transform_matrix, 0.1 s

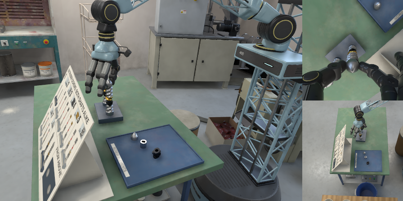R 904 89 183, -1 1 -100, 61 80 0, 24, tips 0 -25 176, 30 100 174, 0 22 178, -30 94 176. Camera 948 927 532, -24 -86 -46, -97 24 6
matrix: -0.795 0.606 -0.007 0.904 0.606 0.795 0.006 0.089 0.009 0.001 -1.000 0.183; gripper: 0.024; thumb: 0.000 -0.025 0.176; index: 0.030 0.100 0.174; middle: 0.000 0.022 0.178; ring: -0.030 0.094 0.176

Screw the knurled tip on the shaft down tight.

matrix: -0.480 0.877 -0.014 0.903 0.877 0.480 0.001 0.090 0.008 -0.012 -1.000 0.182; gripper: 0.008; thumb: 0.000 -0.016 0.173; index: 0.030 0.096 0.176; middle: 0.000 0.009 0.174; ring: -0.030 0.094 0.177
